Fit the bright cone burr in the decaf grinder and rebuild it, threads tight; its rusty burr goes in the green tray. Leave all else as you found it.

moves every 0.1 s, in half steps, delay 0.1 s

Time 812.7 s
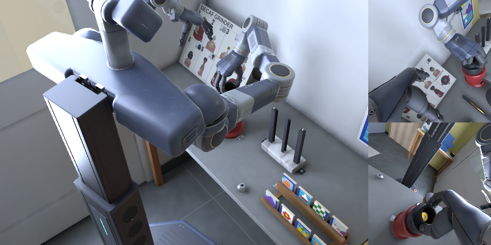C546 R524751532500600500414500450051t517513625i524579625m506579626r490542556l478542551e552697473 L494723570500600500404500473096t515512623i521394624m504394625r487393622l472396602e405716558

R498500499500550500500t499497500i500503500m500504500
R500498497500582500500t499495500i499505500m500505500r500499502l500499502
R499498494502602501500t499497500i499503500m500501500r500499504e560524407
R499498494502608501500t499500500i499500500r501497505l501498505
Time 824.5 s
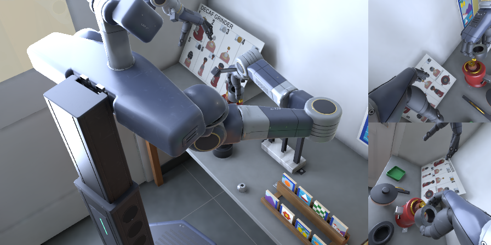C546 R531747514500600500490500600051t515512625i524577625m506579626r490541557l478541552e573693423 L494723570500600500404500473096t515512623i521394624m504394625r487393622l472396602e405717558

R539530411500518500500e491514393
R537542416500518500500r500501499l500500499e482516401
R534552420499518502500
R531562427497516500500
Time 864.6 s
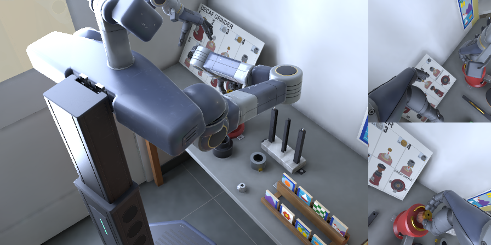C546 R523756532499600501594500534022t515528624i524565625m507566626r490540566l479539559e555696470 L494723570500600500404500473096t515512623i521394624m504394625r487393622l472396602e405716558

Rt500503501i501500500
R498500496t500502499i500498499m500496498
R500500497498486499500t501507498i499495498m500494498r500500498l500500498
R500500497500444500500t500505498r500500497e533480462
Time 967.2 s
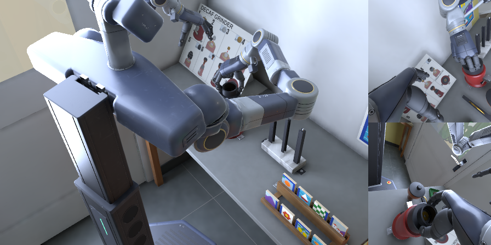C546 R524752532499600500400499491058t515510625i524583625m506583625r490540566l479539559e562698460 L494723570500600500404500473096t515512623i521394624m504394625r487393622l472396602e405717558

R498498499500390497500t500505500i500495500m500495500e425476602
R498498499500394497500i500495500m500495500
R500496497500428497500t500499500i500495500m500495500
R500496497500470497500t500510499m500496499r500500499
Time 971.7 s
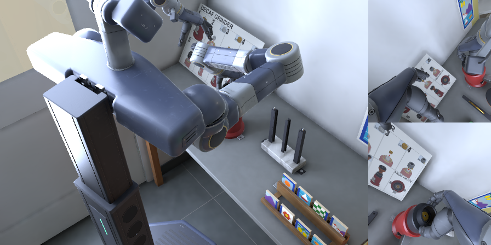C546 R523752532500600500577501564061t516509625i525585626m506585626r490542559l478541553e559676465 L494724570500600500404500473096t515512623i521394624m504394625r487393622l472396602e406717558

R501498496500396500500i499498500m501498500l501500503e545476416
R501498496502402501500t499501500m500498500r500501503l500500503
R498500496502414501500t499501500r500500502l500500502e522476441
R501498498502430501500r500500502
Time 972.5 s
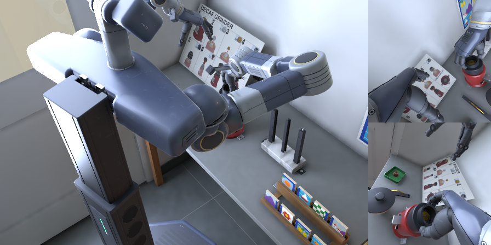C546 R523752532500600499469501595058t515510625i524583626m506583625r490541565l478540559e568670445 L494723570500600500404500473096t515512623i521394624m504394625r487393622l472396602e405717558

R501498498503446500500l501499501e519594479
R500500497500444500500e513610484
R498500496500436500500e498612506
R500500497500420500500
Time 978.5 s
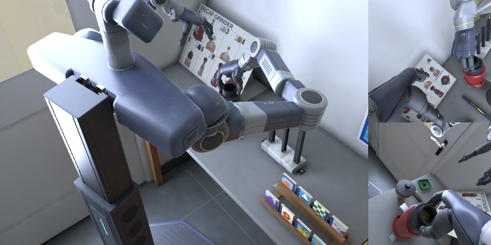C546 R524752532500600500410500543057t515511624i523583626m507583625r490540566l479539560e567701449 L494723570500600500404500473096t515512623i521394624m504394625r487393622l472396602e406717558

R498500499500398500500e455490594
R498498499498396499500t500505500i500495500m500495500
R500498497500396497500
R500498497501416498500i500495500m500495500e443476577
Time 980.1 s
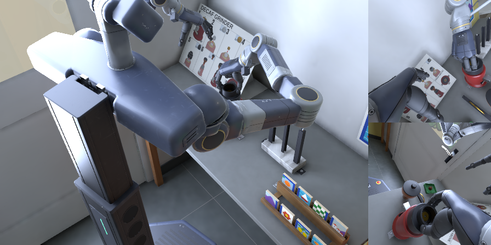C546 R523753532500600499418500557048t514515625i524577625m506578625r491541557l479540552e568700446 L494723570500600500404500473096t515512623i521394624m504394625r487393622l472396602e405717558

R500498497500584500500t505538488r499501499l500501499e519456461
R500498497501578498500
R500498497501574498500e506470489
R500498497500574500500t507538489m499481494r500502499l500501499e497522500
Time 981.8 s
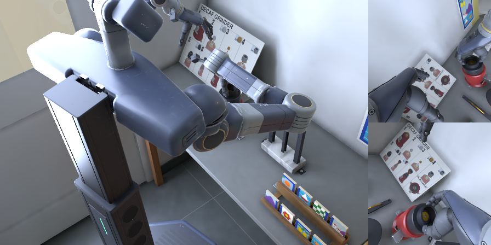C546 R523752532499600500553500585049t509515624i525578626m508580626r490543556l478542551e564708451 L494723570500600500404500473096t515512623i521394624m504394625r487393622l472396602e405717558

R501492496t500498500i501501500m500502500
R500474497t500497500i500502500m500503500
R494454495500498500500t506509500i497496500m498496500r500497510l501498509e502476510
R468450492500482500500t507524497i497488499m498489498r500497508l501498507e504470511
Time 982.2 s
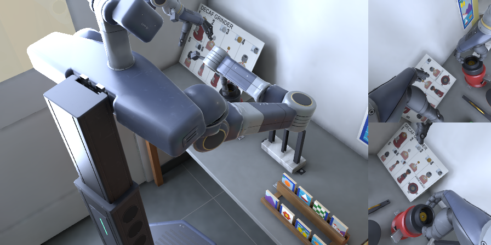C546 R523747532500600500554500584051t510514624i525579626m507581626r490542558l479541553e564706453 L494723570500600500404500473096t515512623i521394624m504394625r487393622l472396602e406717558

R439460487498464499500t507536491i497482497m499483496r500499503l500499503
R416488483498454499500t501499501i500498500m500498500r500500503l500500503
R405518480499452502500t499487503i501503501m500501502r500500502l500500502
R404538479500454503500t499483504e485520516
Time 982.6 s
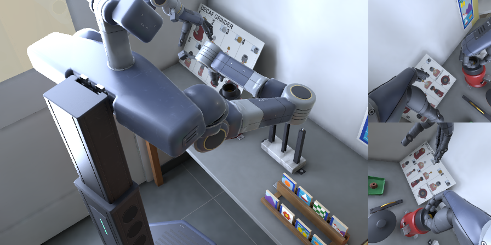C546 R504745528500600499521501598031t515526624i524571625m506572625r490540565l479539559e563705456 L494723570500600500404500473096t515512623i521394624m504394625r487393622l472396602e406717558

R410548481502458501500r500500501l500500501e483522517
R419560483500464500500m500499500r500500501e481530518
R433568484500470500500e480534512
R459560490502482501500e486530501
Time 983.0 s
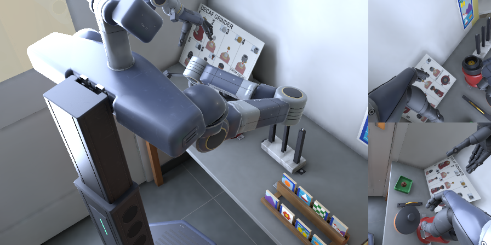C546 R488759525500600499496501600034t515522624i524571625m506571625r490540566l478539560e558710460 L494723570500600500404500473096t515512623i521394624m504394625r487393622l472396602e406717558

R484546495502492501500
R498524496
hold
R500500497
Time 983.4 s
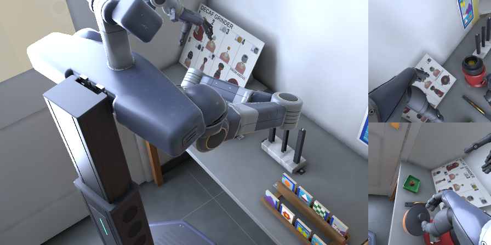C546 R487763525500600500494500600034t515522624i524571625m506571625r490540566l478539560e557714459 L494723570500600500404500473096t515512623i521394624m504394625r487393622l472396602e406717558

hold
R500502497
R501520498
R501538498t500504500i500496500m500495500
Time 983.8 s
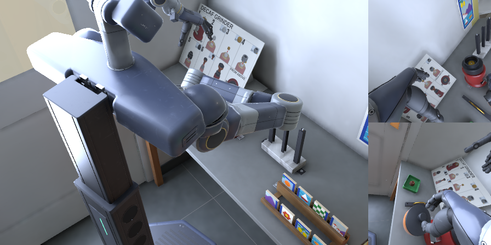C546 R487765525500600500495500600034t515522624i524571625m506571625r490540566l478539560e557715459 L494723570500600500404500473096t515512623i521394624m504394625r487393622l472396602e406717558

R503542497i500495500
R503536497t500504500i500495500m500495500
R500522497500500500500t500504500i500495500m500495500
R500508497i500495500m500495500
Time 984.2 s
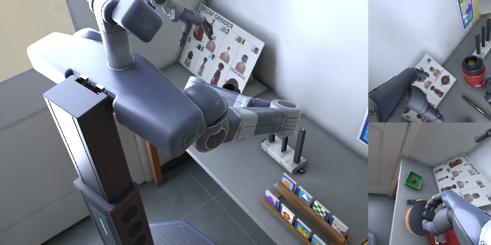C546 R487773525500600500495500600023t515527624i524565626m506565626r490540566l478539560e556719457 L494723570500600500404500473096t515512623i521394624m504394625r487393622l472396602e406717558

Rt500504500i500494500m500494500
Rt500502499i499499499m500499499
Rt501508498i499497499m500497498r500500499l501500498
Rt501514496i499495498m500495497r500500497
Rt501514496i499493498m500494497l501500497
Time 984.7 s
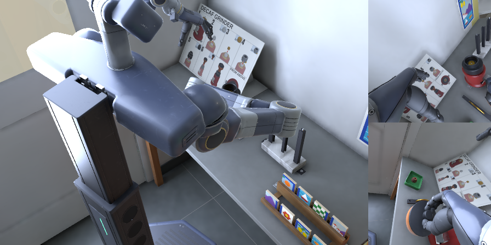C546 R487773525500600500494500600020t515528624i524563625m506563625r490540565l479539559e556719457 L494723570500600500404500473096t515512623i521394624m504394625r487393622l472396602e406717558

Rm500493498r500500497
R498500499i499493498r500500497l500500497
Rt501513497r500500497
Rm500493497r500500497l500500498
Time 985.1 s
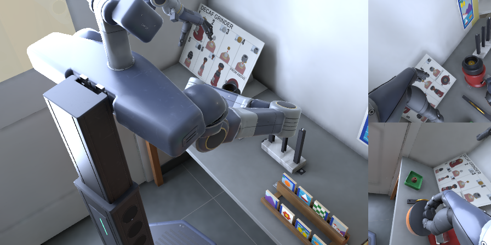C546 R487773525500600500494500600019t515529624i524563625m506563625r490540561l479539555e556719457 L494723570500600500404500473096t515512623i521394624m504394625r487393622l472396602e406717558

Rr500501497l500501498
hold
Rr500501498l500501498
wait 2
Rr499501499l500501499
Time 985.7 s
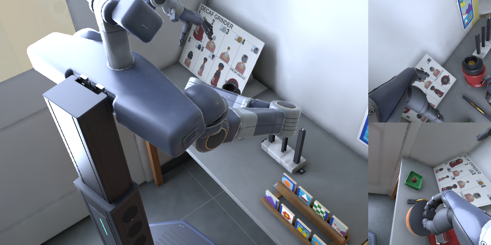C546 R487773525500600500495500600019t515529624i524562625m506563625r490542557l478541552e556719457 L494723570500600500404500473096t515512623i521394624m504394625r487393622l472396602e406717558

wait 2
R500480497r500501499e505484507
R500456497e508472512
R503426500e510462513
R506404499e511452514
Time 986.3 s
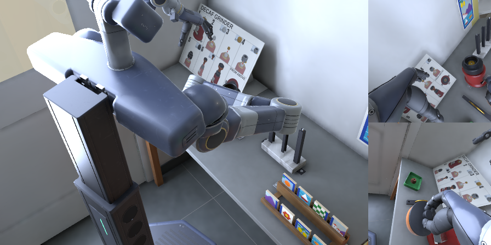C546 R488765525500600500495500600019t515529624i524562625m506563625r490543556l478542551e558714459 L494723570500600500404500473096t515512623i521394624m504394625r487393622l472396602e406717558

R511392499e513446513
R516390500e515442510
R524390502e516440503
R533394504e518442494
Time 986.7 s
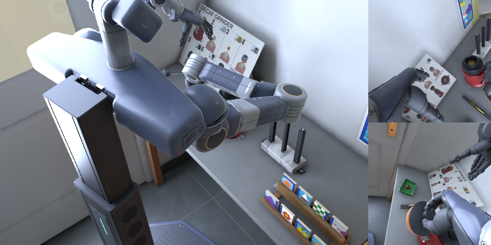C546 R490744526500600500494500600019t515529624i524562625m506563625r490543556l478542551e561702460 L494723570500600500404500473096t515512623i521394624m504394625r487393622l472396602e406717558

R546400506e517448485
R558404508e518456478
R571414511e520462469
R580430513
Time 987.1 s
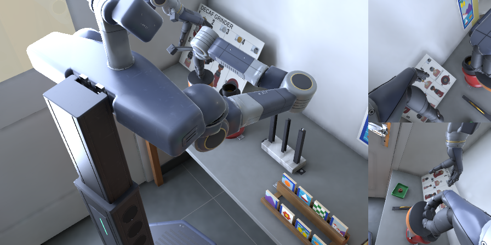C546 R501723528500600500494500600019t515529624i524562625m506563625r490543556l478542551e565692456 L494724570500600500404500473096t515512623i521394624m504394625r487393622l472396602e406717558

R591450515
R594470514
R569498510
R537518505
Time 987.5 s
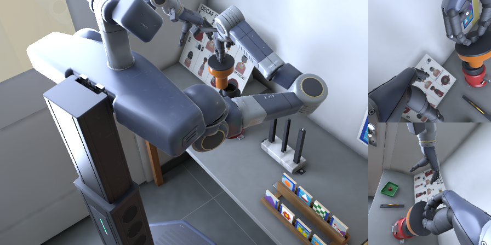C546 R522714531499600500494500600019t515529624i524562625m506563625r490543556l478542551e569692448 L494723570500600500404500473096t515512623i521394624m504394625r487393622l472396602e405717558

R513518500
R501506498
hold
hold
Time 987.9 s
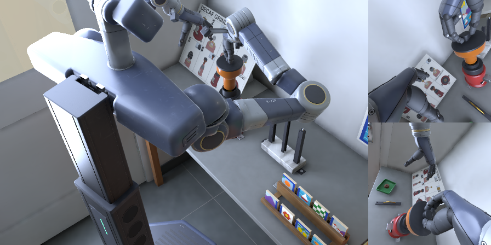C546 R523717532499600500494500600019t515529624i524562625m506563625r490543556l478542551e569694447 L494723570500600500404500473096t515512623i521394624m504394625r487393622l472396602e405717558

R500500497
R498506496
R498514496
R500520497e500504497
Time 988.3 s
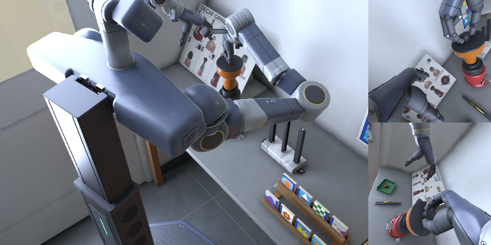C546 R523718532500600500494500600019t515529624i524562625m506563625r490543556l478542551e569695446 L494723570500600500404500473096t515512623i521394624m504394625r487393622l472396602e406717558

R500524497
R498524496
R498520496
R500516497
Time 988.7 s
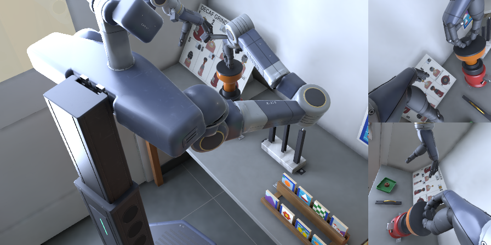C546 R523723532499600500494500600019t515529624i524562625m506563625r490543556l478542551e569697445 L494723570500600500404500473096t515512623i521394624m504394625r487393622l472396602e406717558

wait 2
Rt501510497i499495498m500495498
R500500497t500504499i500498499m500498499
R500498497t500499500i500501500m500501500
R500492497
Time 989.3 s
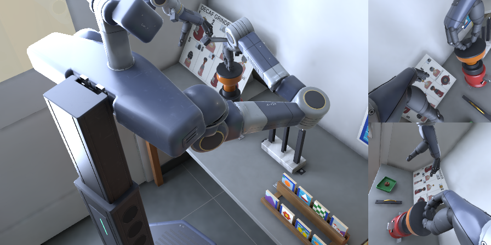C546 R523724532500600500494500600020t515528624i525563625m507563625r490543556l478542551e569697445 L494723570500600500404500473096t515512623i521394624m504394625r487393622l472396602e406717558

R500472497t500498500i500502500m500502500
R499452492t500497500i500503500m500503500
R499446460t500492500i500509500m500509500r500499502l500499501
R498454426t500485500i499517500m500516500r500497503l500500503e514482457
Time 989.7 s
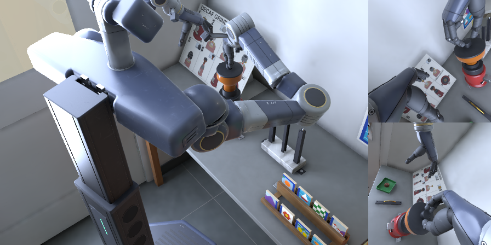C546 R523717530499600500494500600026t515525624i525566625m507566625r490543556l478542551e570694444 L494723570500600500404500473096t515512623i521394624m504394625r487393622l472396602e406717558

R501476400t500485500i499517500m500516500r500498506l500499504e516496433
R502498389t500490500r500499504e515512412
R502512386i500504500r500500503l501498504e508526404
R501518390r500500502
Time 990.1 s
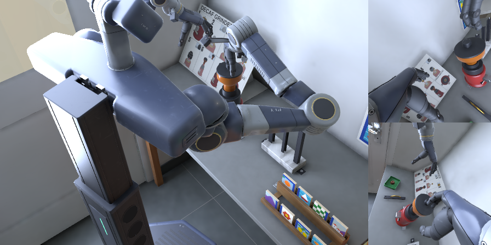C546 R524714509500600501495499600059t515510624i524584625m507583625r490540562l478540555e573695426 L494723570500600500404500473096t515512623i521394624m504394625r487393622l472396602e406717558

R499518412r500500502l501499503
R499514438r500500502
R499508466r500500502l500500502
Rr500500502l500500501
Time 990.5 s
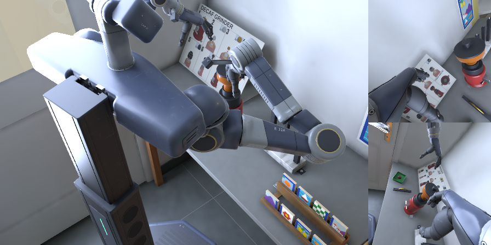C546 R524717492500600500495499600060t515509624i524584625m507584625r490540564l479539559e571701413 L494723570500600500404500473096t515512623i521394624m504394625r487393622l472396602e406717558

hold
hold
hold
hold
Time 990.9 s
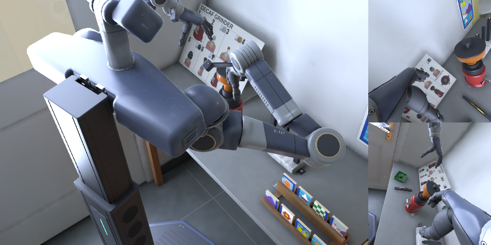C546 R524717492499600500494500600060t515509624i524584625m507584625r490540566l479539560e571701413 L494723570500600500404500473096t515512623i521394624m504394625r487393622l472396602e406717558

hold
hold
hold
hold
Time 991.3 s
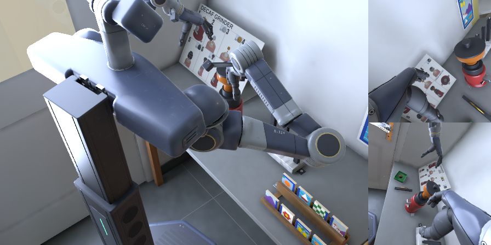C546 R524717492499600500494500600060t515509624i524584625m507584625r490540566l479539560e571701413 L494723570500600500404500473096t515512623i521394624m504394625r487393622l472396602e406717558

hold
hold
hold
hold
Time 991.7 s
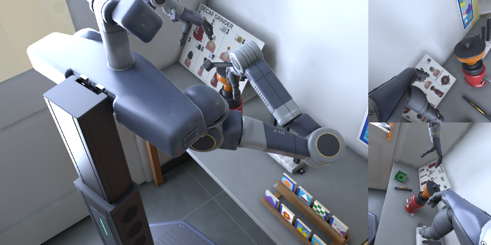C546 R524717492499600500494500600060t515509624i524584625m507584625r490540566l479539560e571701413 L494723570500600500404500473096t515512623i521394624m504394625r487393622l472396602e406717558

done
